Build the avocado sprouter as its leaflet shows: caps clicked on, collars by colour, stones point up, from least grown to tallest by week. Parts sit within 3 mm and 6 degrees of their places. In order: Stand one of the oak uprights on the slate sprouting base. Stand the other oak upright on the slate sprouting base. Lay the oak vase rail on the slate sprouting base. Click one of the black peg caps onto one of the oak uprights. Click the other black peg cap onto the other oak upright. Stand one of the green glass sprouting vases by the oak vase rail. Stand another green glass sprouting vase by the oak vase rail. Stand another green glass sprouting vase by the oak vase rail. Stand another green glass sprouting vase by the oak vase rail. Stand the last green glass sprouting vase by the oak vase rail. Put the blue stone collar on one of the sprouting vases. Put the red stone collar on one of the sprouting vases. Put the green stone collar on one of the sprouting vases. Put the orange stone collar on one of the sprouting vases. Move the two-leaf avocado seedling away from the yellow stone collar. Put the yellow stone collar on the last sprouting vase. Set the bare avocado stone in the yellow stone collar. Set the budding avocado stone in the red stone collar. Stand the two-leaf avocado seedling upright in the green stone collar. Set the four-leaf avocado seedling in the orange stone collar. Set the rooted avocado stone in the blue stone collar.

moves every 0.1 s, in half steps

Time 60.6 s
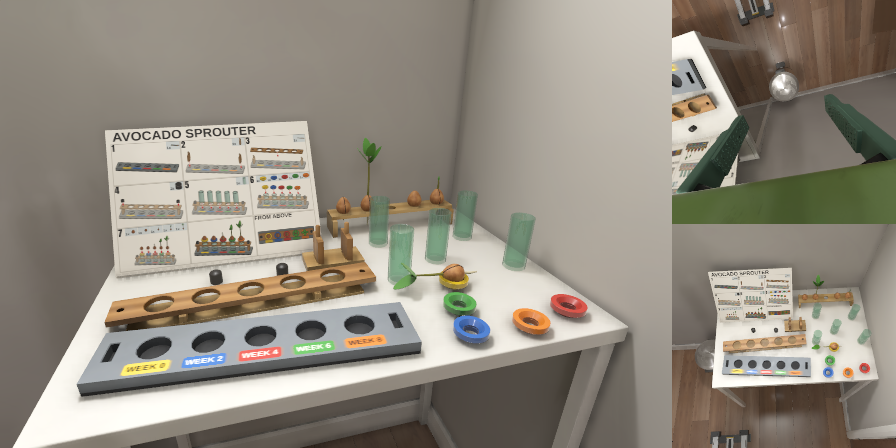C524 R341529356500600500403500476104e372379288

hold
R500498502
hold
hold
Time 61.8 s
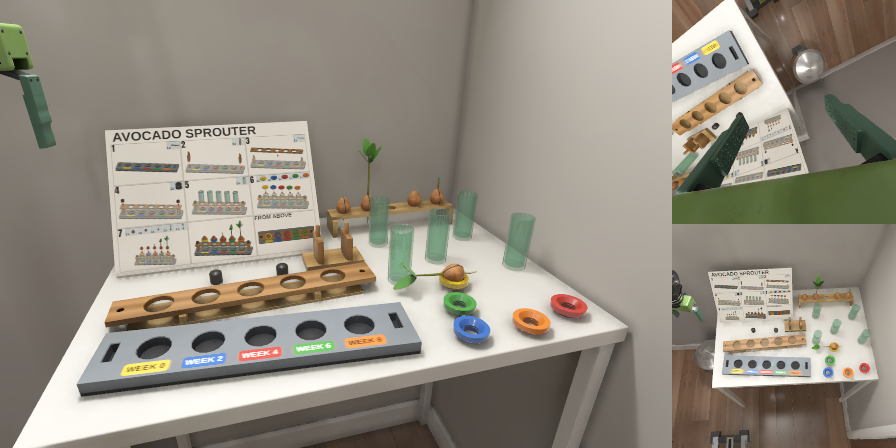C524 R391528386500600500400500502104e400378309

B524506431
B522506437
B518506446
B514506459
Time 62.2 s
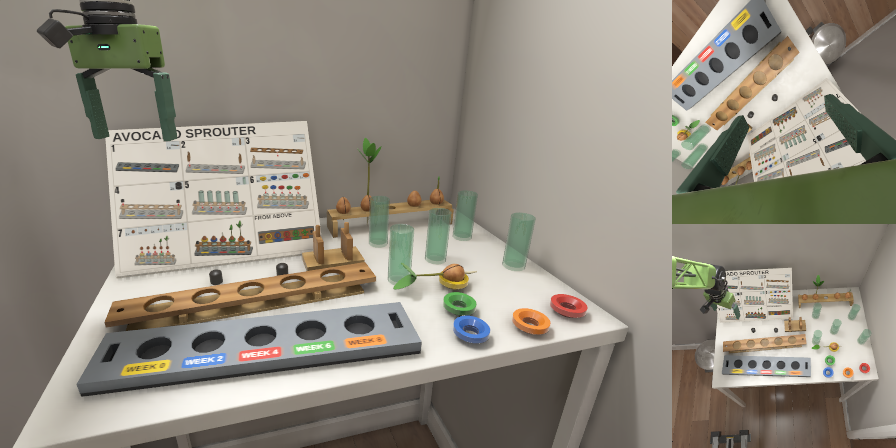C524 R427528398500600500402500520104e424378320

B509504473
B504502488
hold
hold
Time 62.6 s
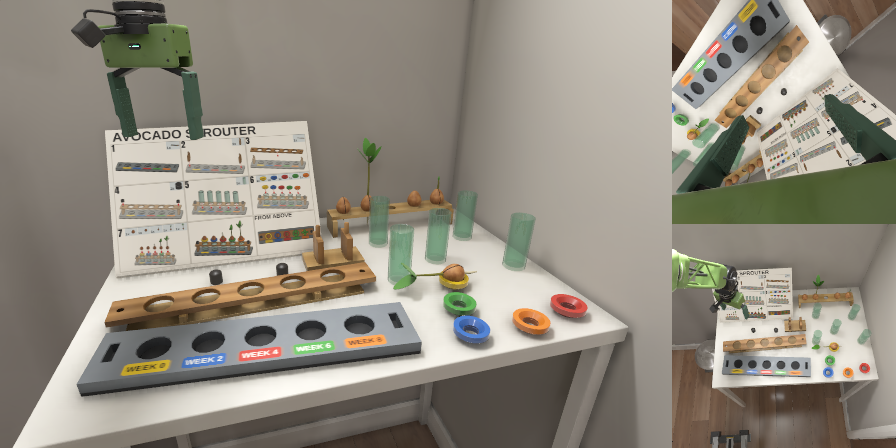C524 R434528399500600500403500523104e430378323

hold
hold
hold
hold
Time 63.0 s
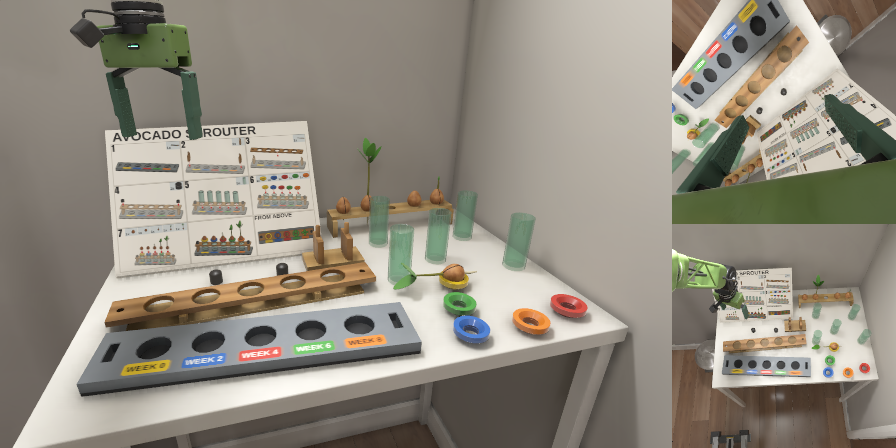C524 R434528399500600500403500523104e430378322

R500506500
R500514500e500514500
R500526500e500526498
R500536500e500536498
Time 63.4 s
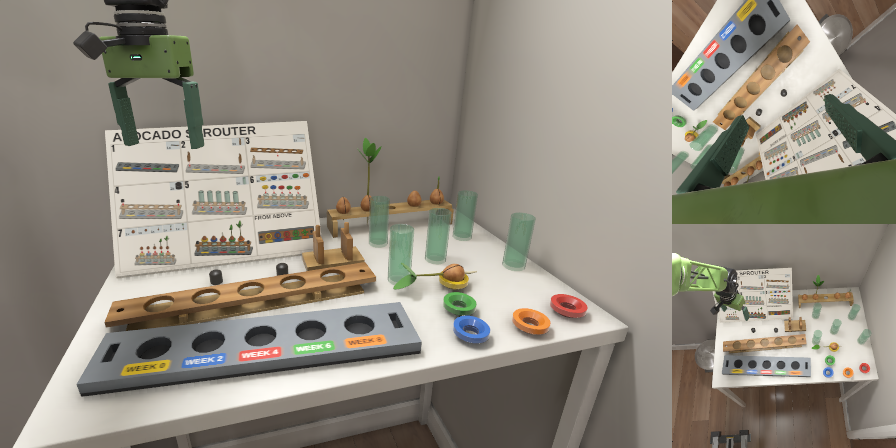C524 R434531399500600500403500523104e430381323

R500544500e500542502
R500552500e501548506
R500548500e499544504
R500540500e500540500
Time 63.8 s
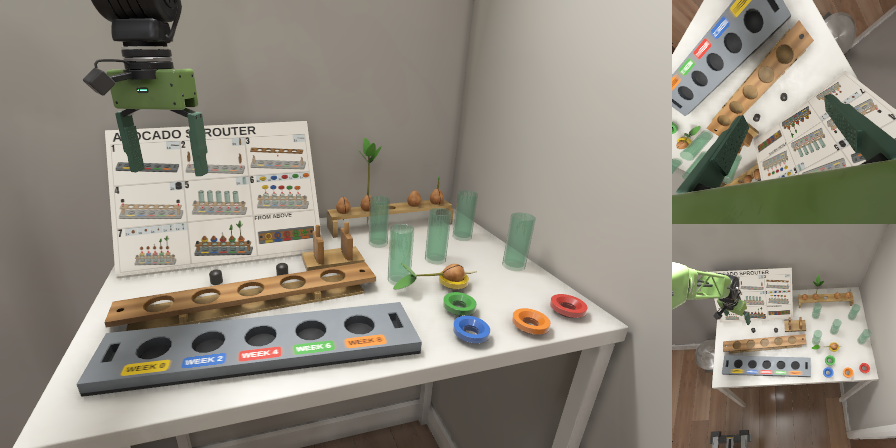C524 R434542399500600500403500523104e430391324

R500538500e500540498
R500540502e500542500
R500542502e500542500
R500542500e500542500
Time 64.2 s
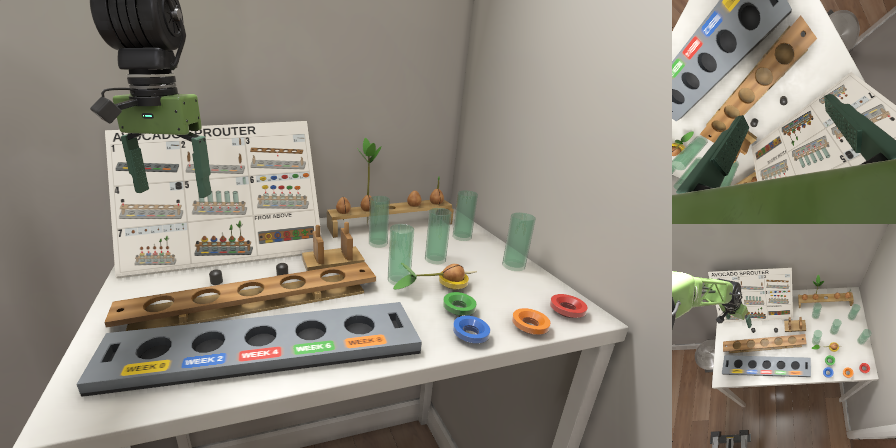C524 R434552399500600500403500523104e430400323

R500540498e500540498
R500540500e500540498
R500540500e500542500
R500542500e500542500
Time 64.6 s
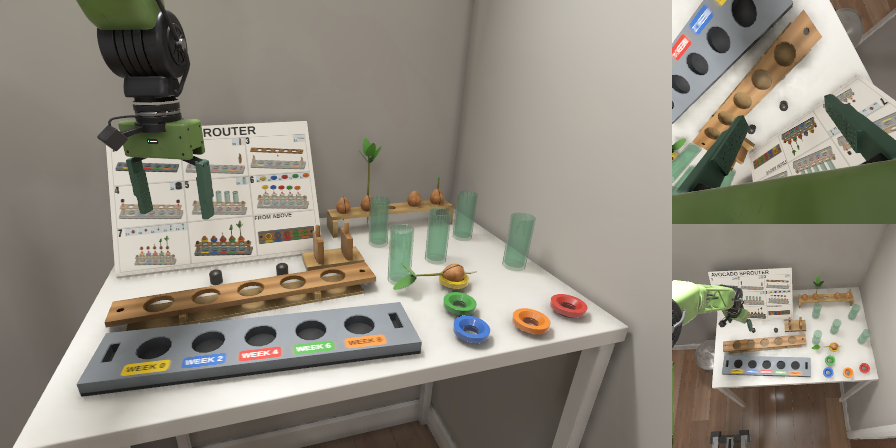C524 R434561399500600500403500523104e430409323

R500540500e500540500
R500542500e500540500
R500542500e500542500
R500542500e500542500
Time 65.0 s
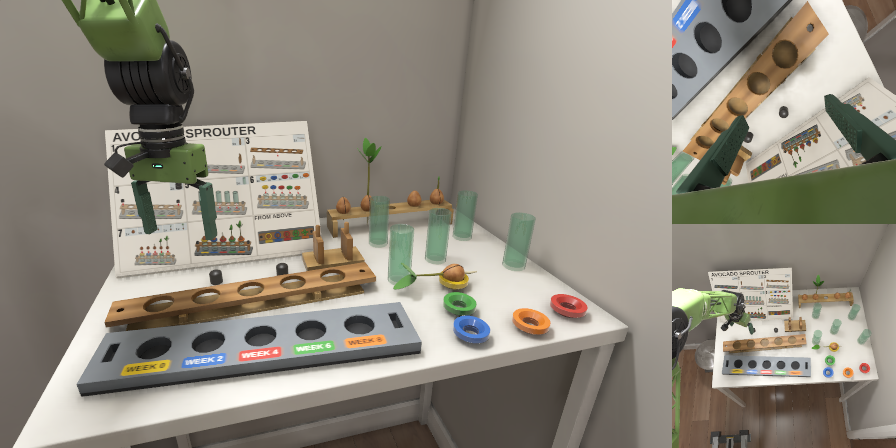C524 R434570399500600500403500523104e430418323

R500540500e500540500
R500538500e500538498
R500530500e501536494
R500520500e499526492
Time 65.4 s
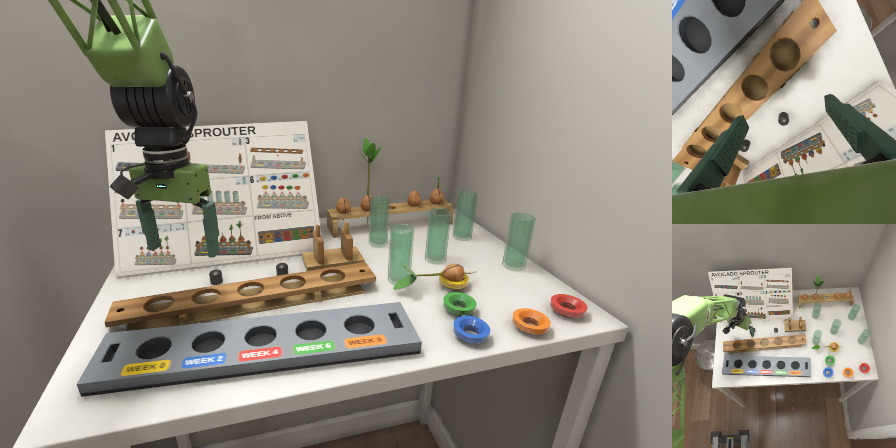C524 R434577399500600500403500523104e430426323

hold
hold
R500502500
hold
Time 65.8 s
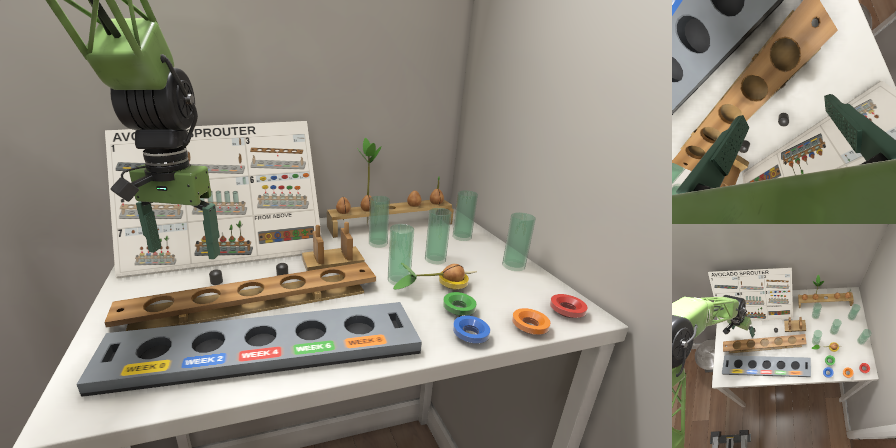C524 R434578399500600500403500523104e430428322

hold
R517500508500498500500
R538498520500494500491
R562498531500488500500
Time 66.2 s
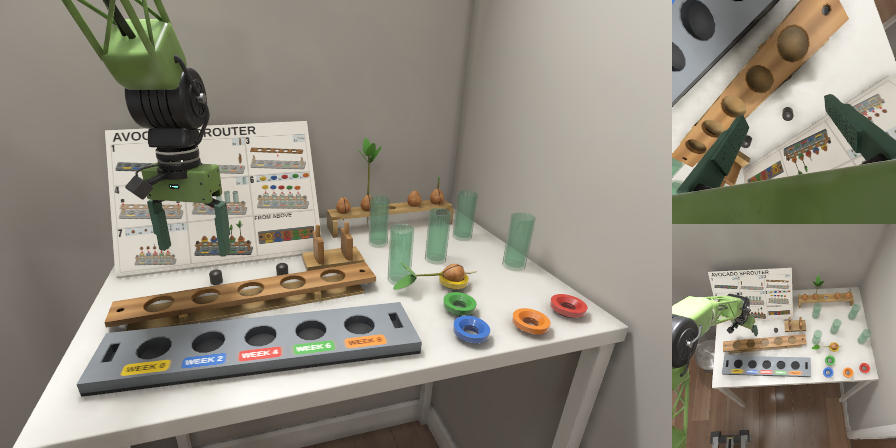C524 R439578401500600500402500520101e432429323

R577496539500480500464
R587496545500474500500
R591496545500474500460
R592494546500474500470
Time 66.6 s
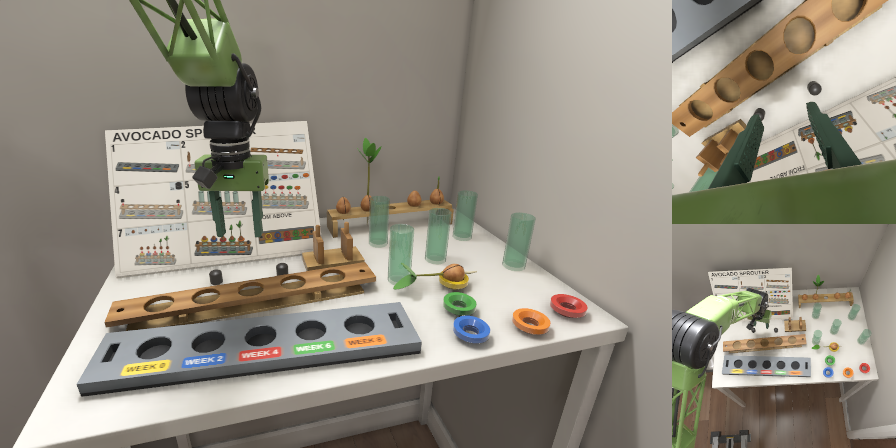C524 R458576411500600500400500501050e443434327

R592494548500472500479
R592496548500472500500
R590496547502474498500
R587496545502478498500
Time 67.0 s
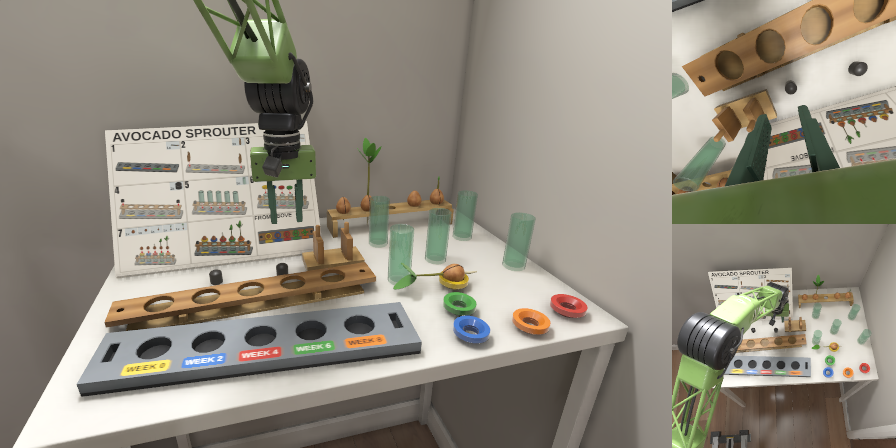C524 R478575421500600500402500481036e455441331

R579496540500482500500
R562498531500490500500
R543498522
R521498511
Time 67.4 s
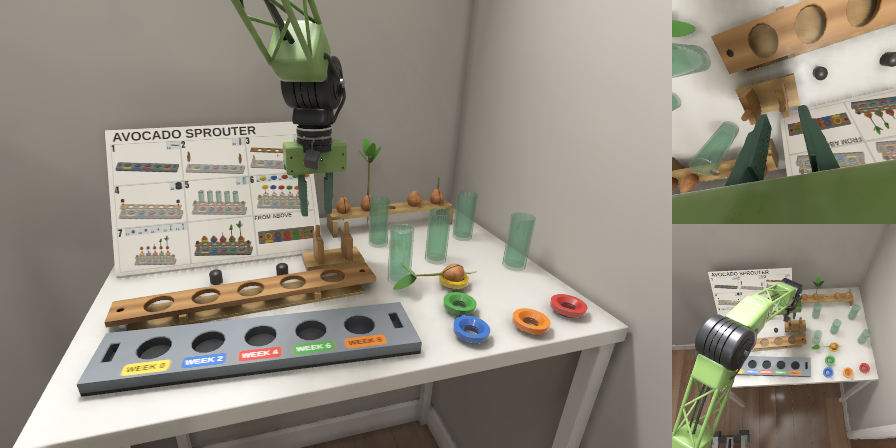C524 R490574427500600500403499475036e463448334

R510500503
hold
hold
hold
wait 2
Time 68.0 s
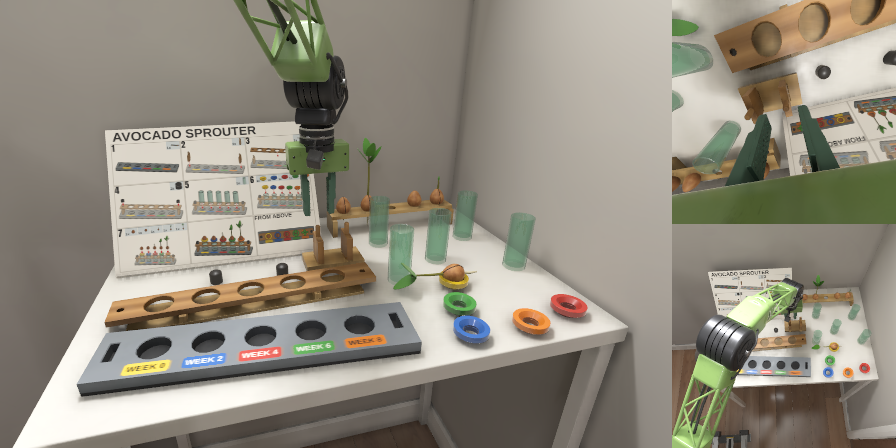C524 R491574427500600500403500475036e463448334

R498514502
R495526503500502500500
R495536503
R498540502
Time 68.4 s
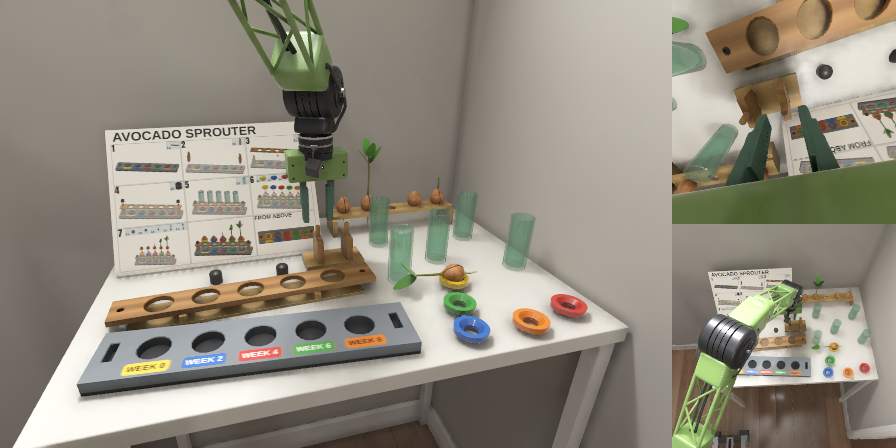C524 R490579428500600500403500476036e463451336

R500556500
R500568500
R500564500
R500550500
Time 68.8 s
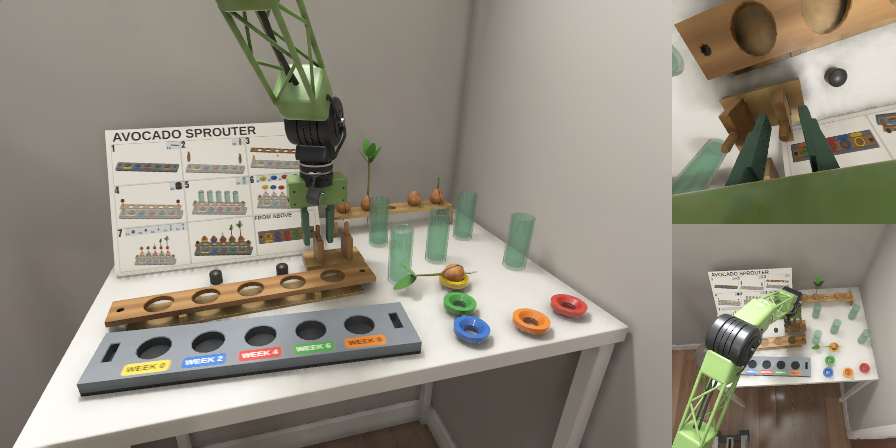C524 R490592428500600500403500476036e465458341

R500534500
R500520500
hold
hold
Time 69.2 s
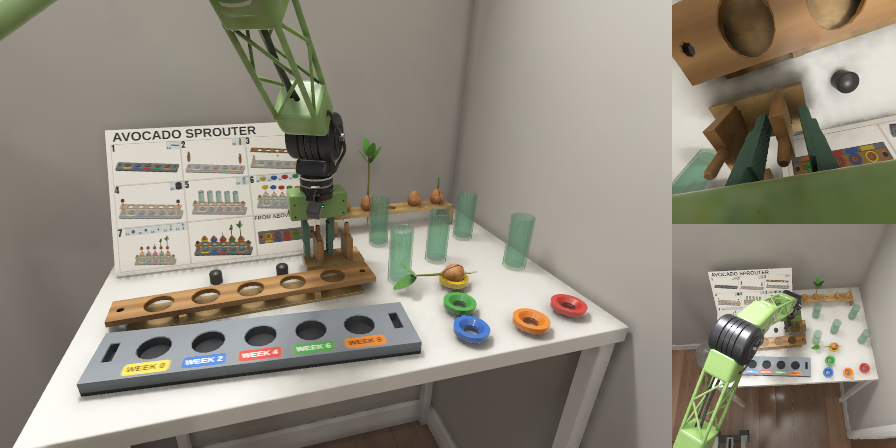C524 R490597428500600500403500476036e465460342

R500500500500500500464
hold
hold
hold
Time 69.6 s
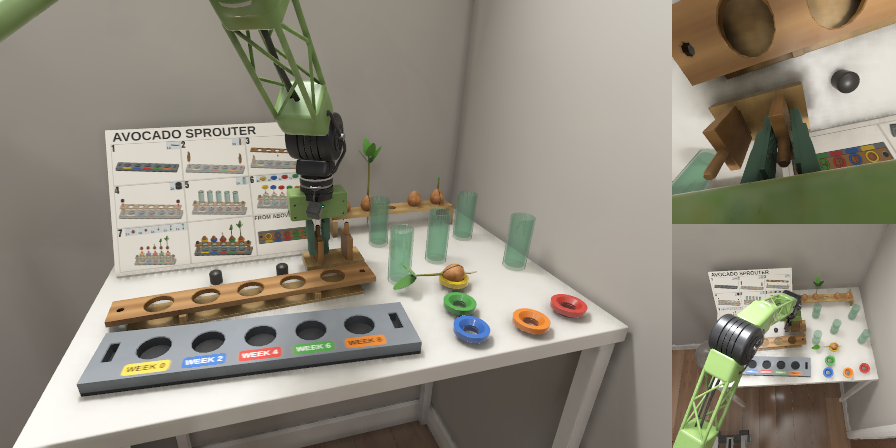C524 R490597428500600500403500476012e465460342

hold
hold
hold
hold
R500482500
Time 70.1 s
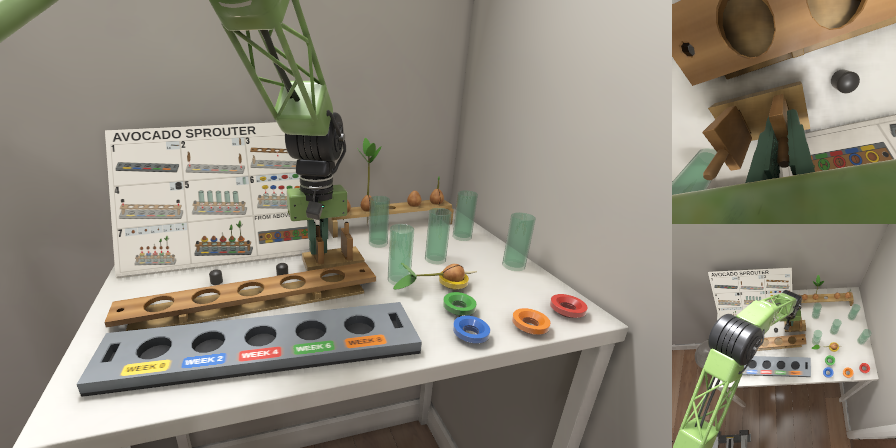C524 R490597428500600500403500476011e465460342

R496464497
R477454477
R454460455500502500500
R435472434
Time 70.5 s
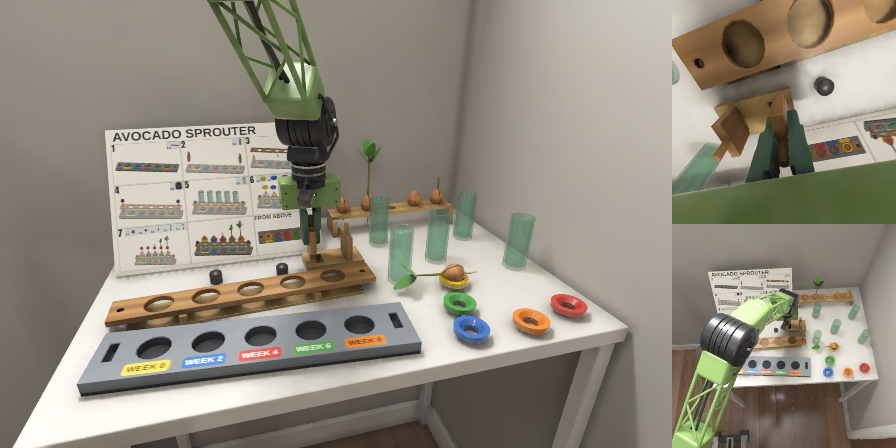C524 R485589423500600500403500476011e461452337

R424484424500502500500
R421492420498504500500
R421494420498504500500
R419496420
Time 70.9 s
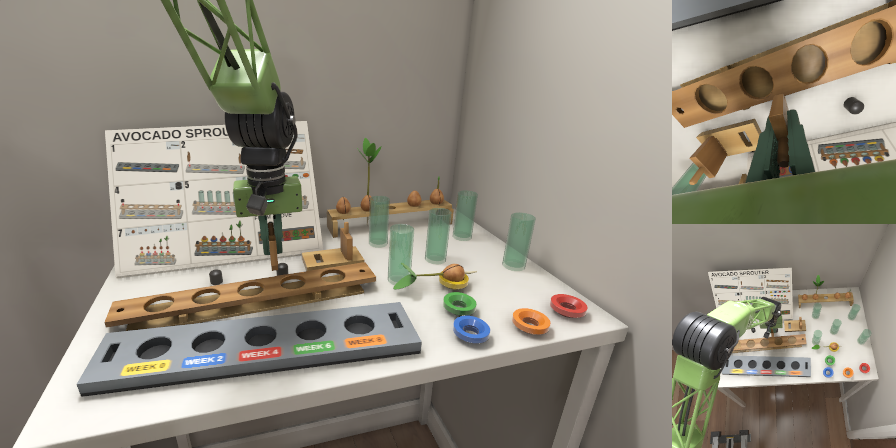C524 R468587406500600500402501479011e451438329

R419496420500502502500
R421496420500504502500
R421496420498504500500
R419494420498504500500
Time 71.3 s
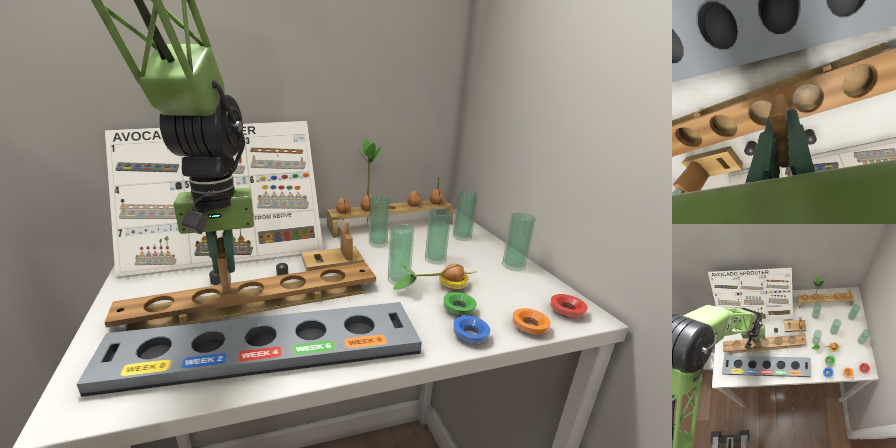C524 R451586389500600501402500481011e441429322

R419496420
R421498420498502502500
R421498420498504502500
R422500420
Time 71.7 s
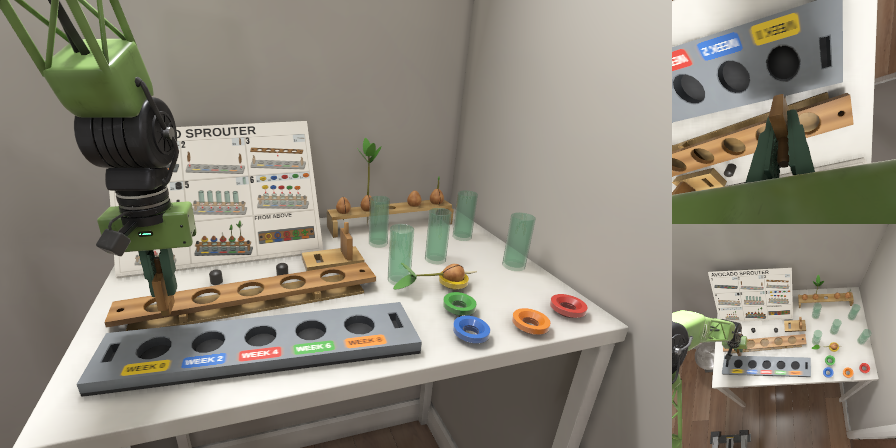C524 R435585373500600500402500483011e430421315

R426506427500502500500
R441518443
R463524462
R482518481
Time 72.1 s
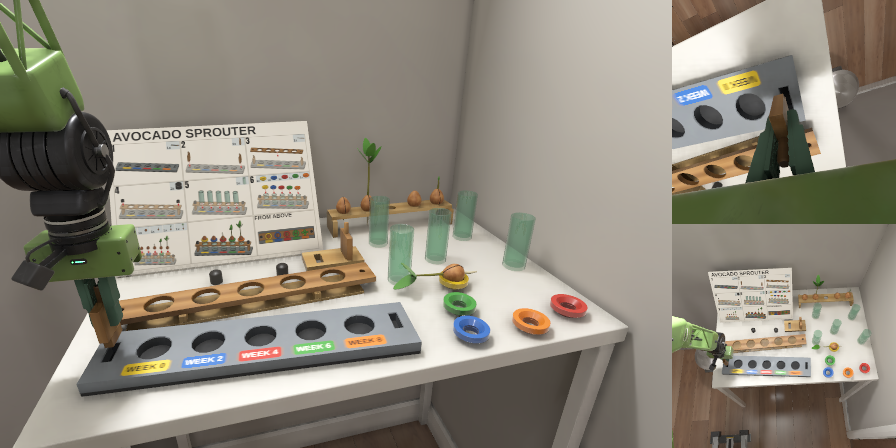C524 R420589359500600500401500484011e421419313

hold
hold
hold
hold
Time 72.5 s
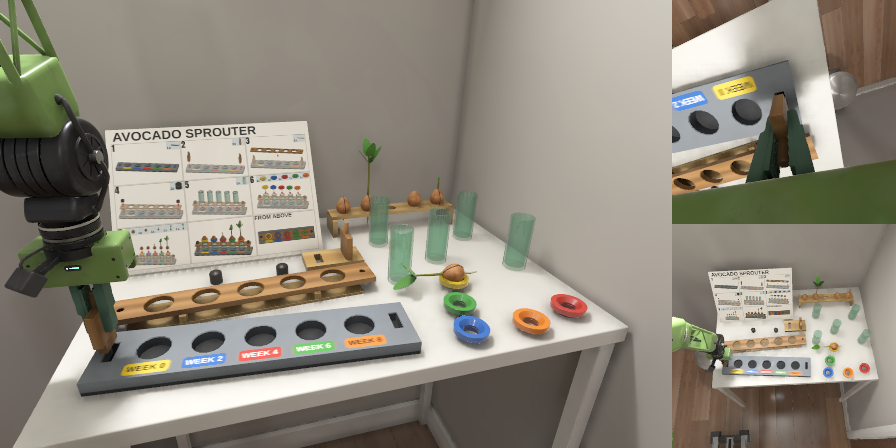C524 R419589358500600500401500484011e421419313

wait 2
R500508498
R503516496
R502518498500498500500
R502514498
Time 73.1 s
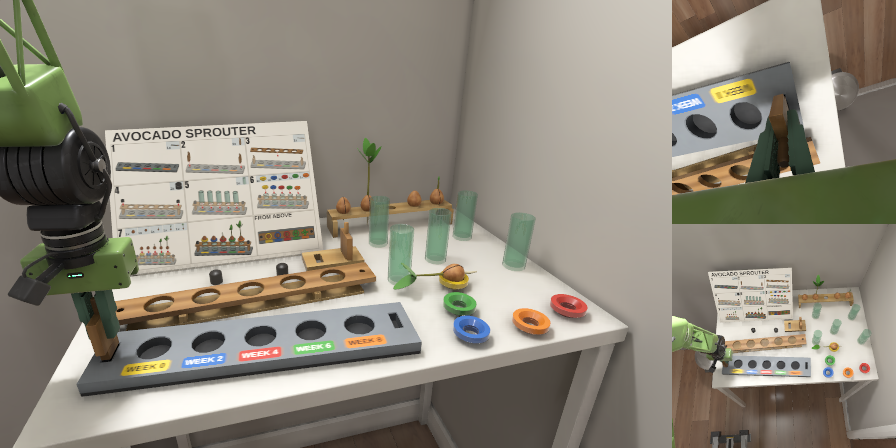C524 R420592358500600500401500484011e421421315

R500514500
R500518500
R500516500
R500512500
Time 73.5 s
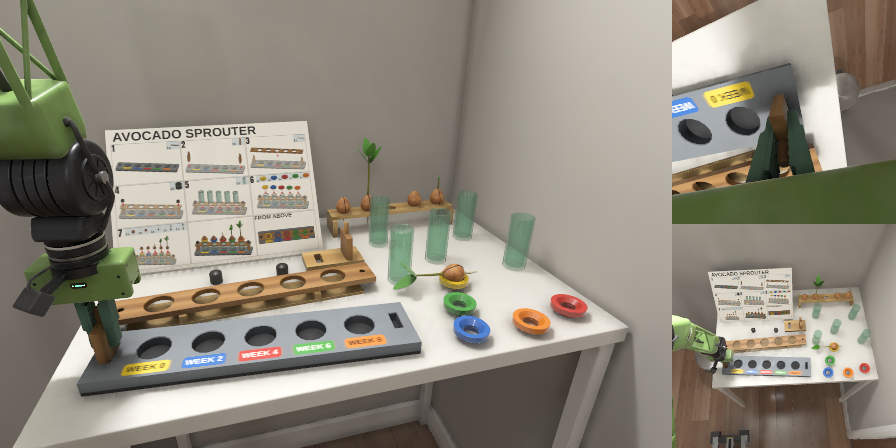C524 R420596357500600500401500483011e421424318

R500506500
R500506500
hold
hold
R500506500500500500515
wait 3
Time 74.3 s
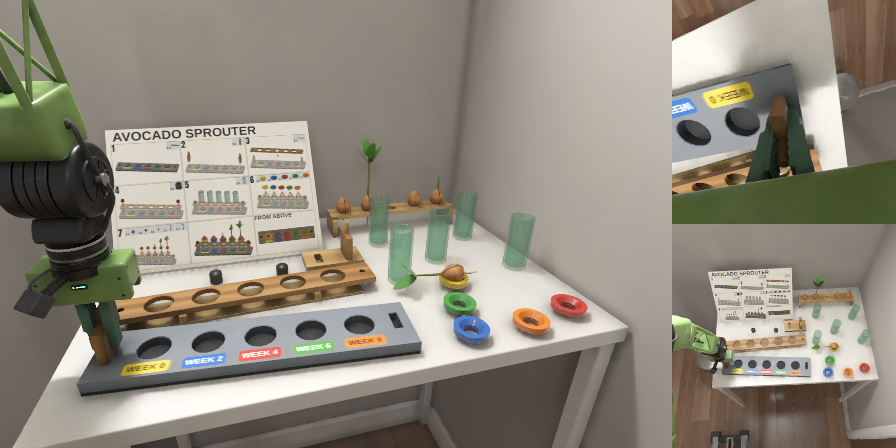C524 R420596357500600500401500483012e421424318

hold
hold
hold
hold
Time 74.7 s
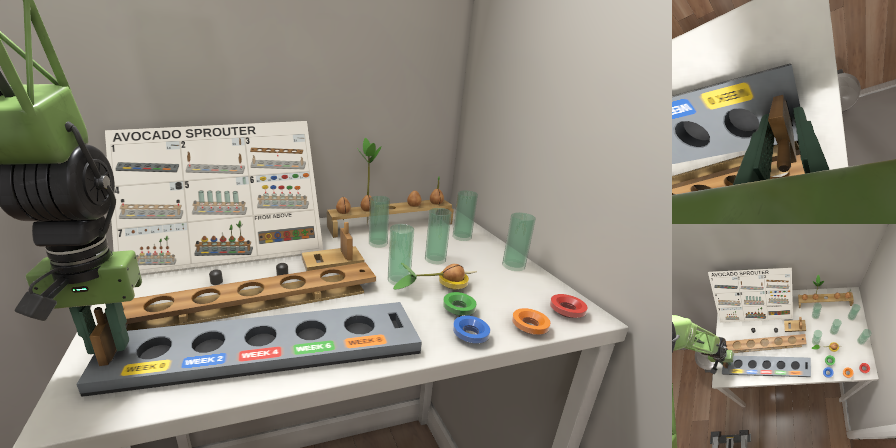C524 R420597357500600500401500483026e421424319

R500484500
R500468500
R500460500
R500458502
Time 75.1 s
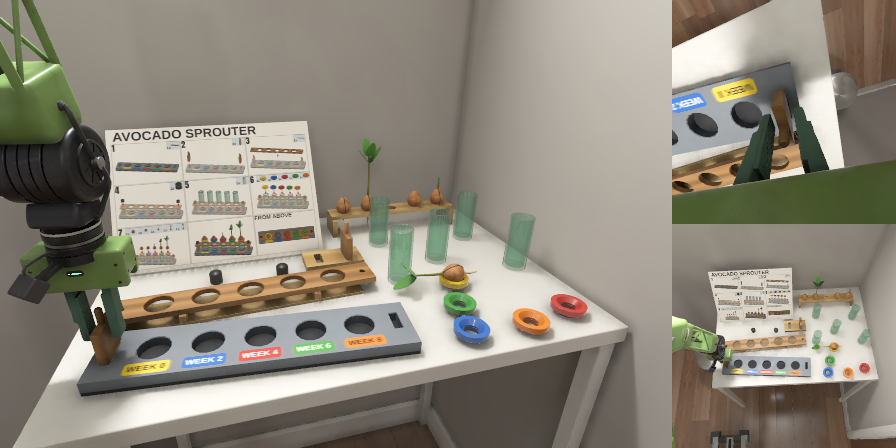C524 R420590358500600500401500483026e421420314

R500448500
R504438503
R531444527
R561458553
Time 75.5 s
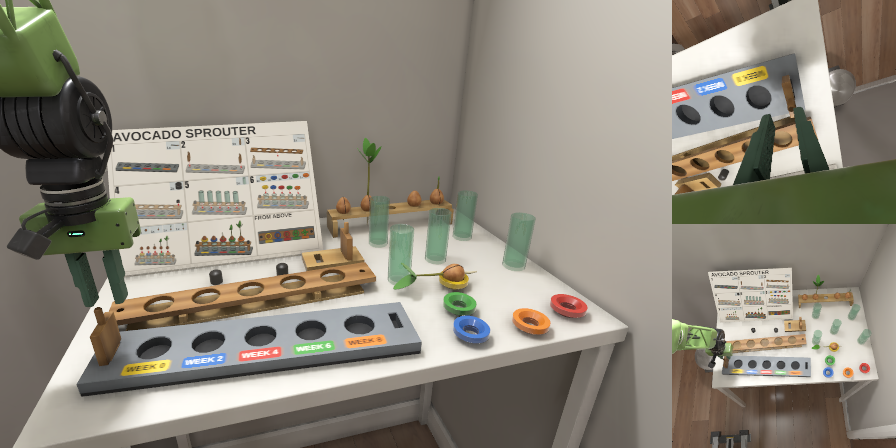C524 R424578361500600500401500483026e423413306

R579476570500498500500
R581488572500498500503
R582498574500498500500
R584500575500498500504
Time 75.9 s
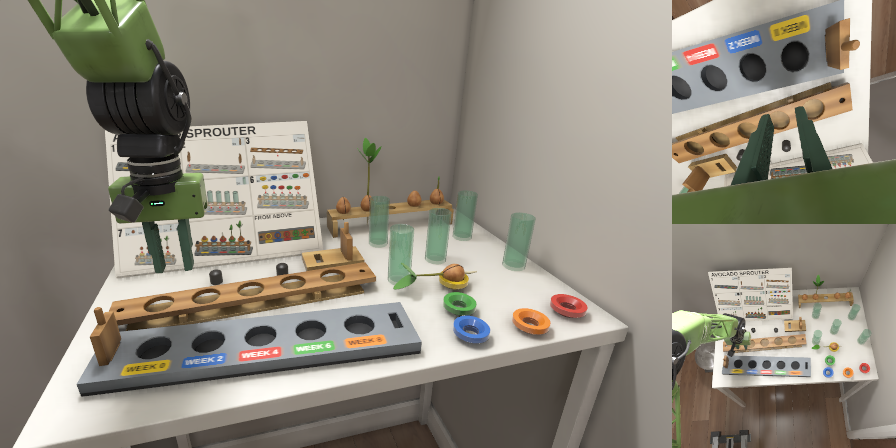C524 R442575377500600500402500482030e434417310

R585500573500496500500
R585498573
R584500575502498498500
R584500575502498498505
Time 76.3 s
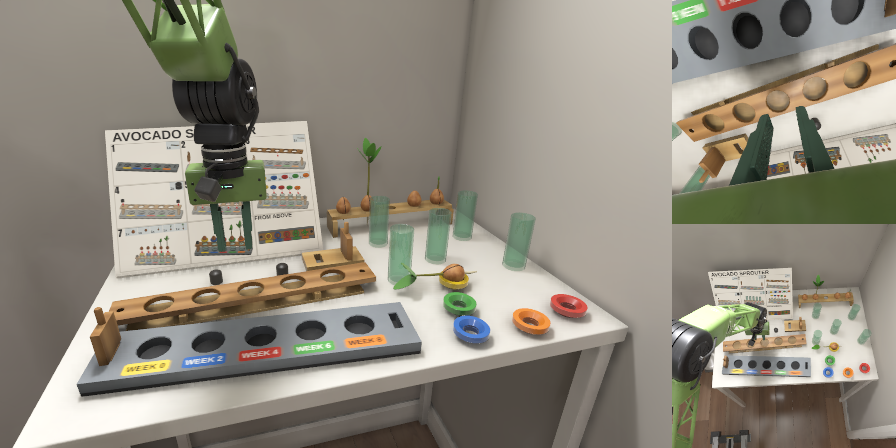C524 R461575393500600500402500480033e445424317

R582500574
R584500575500496500500
R584500575
R584500575502498498500
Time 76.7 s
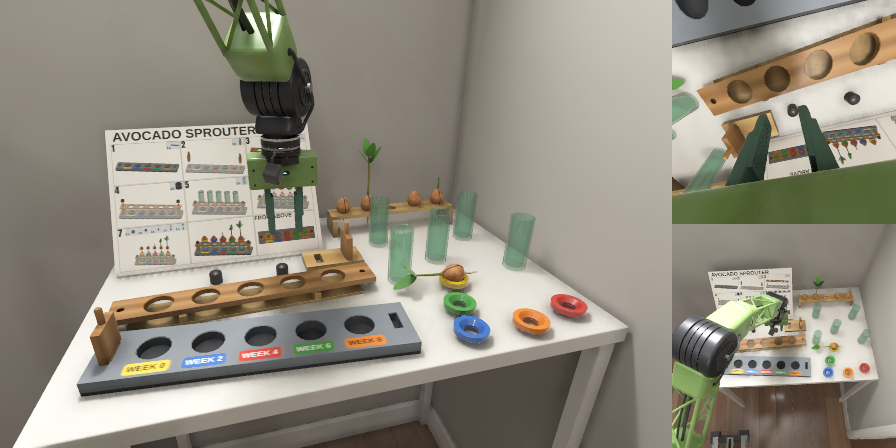C524 R479575409499600499403499478036e456434325

R582498574502498498500
R582500574
R583506572500498500500
R577512568
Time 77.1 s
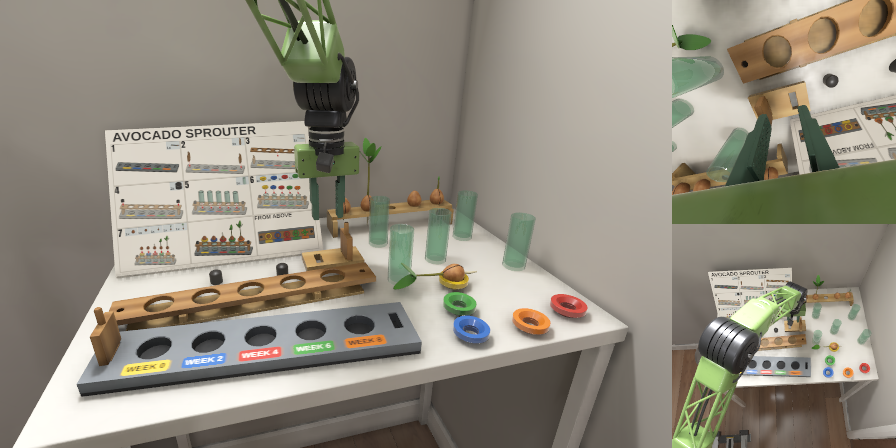C524 R497575425499600499403499476036e466447333

R559520553502498498500
R540526534
R518518517
R505508507
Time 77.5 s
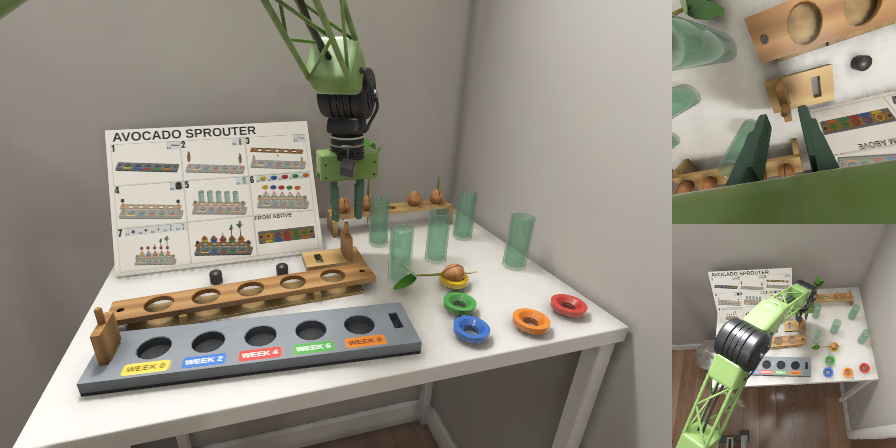C524 R505579432500600500403500475036e472457338

hold
hold
hold
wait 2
R500512500
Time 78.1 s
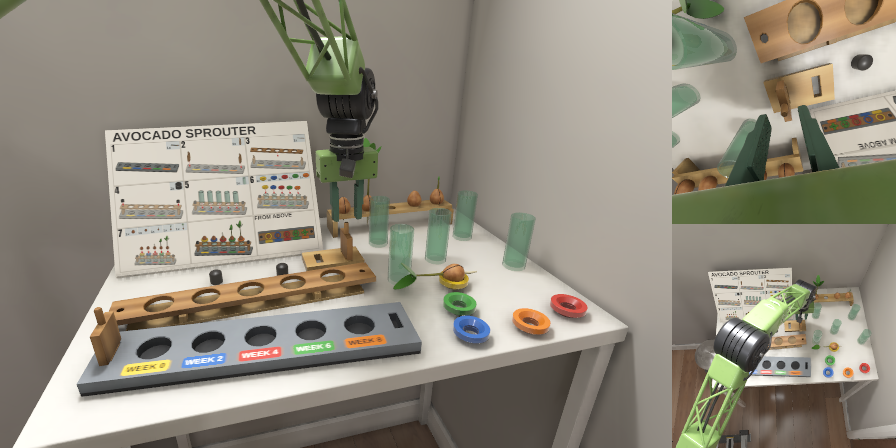C524 R505579432500600500403500475036e472457338

R500526500
R500548500
R500562500
R500564500
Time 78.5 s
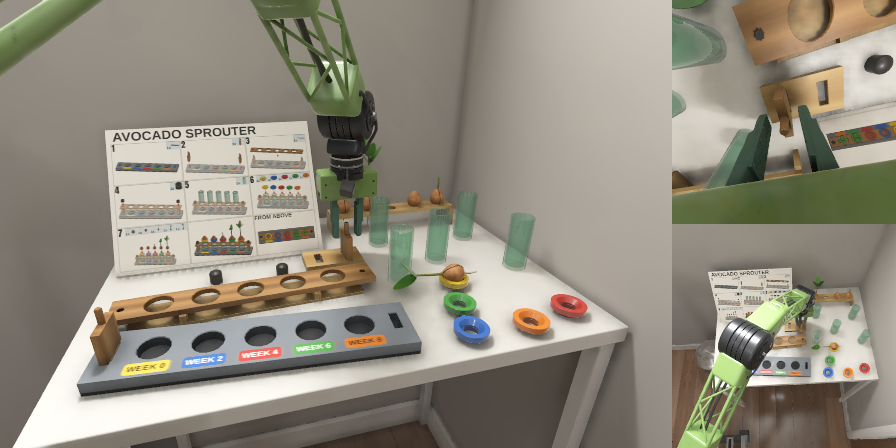C524 R505590432500600500403500475036e473461341

R500554500
R498534500
R500518500
R500508500
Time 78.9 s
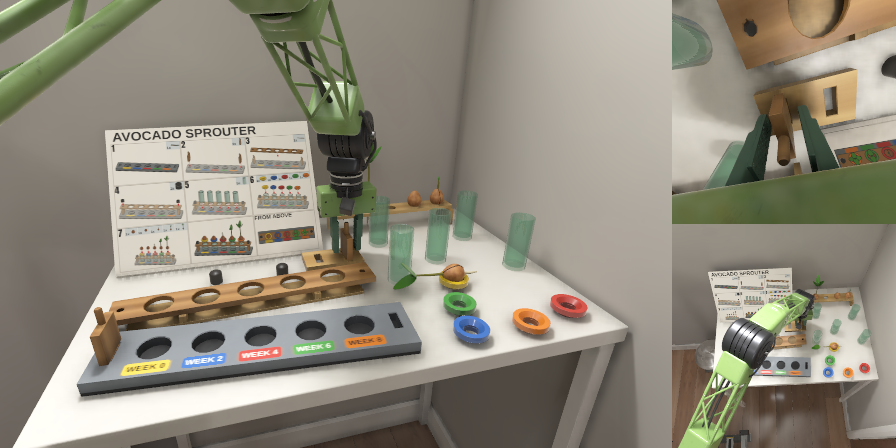C524 R505597432500600500403500475036e473466343

hold
R500500500500500500464
hold
hold
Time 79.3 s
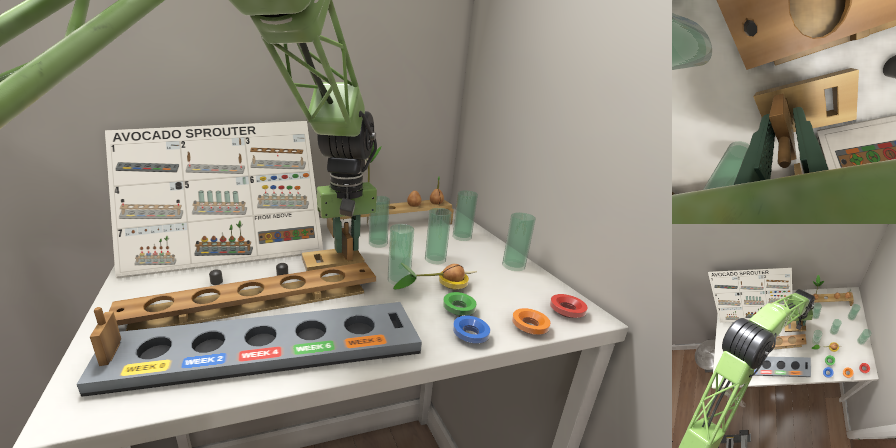C524 R505597432500600500403500475018e474466343

hold
hold
hold
hold
hold
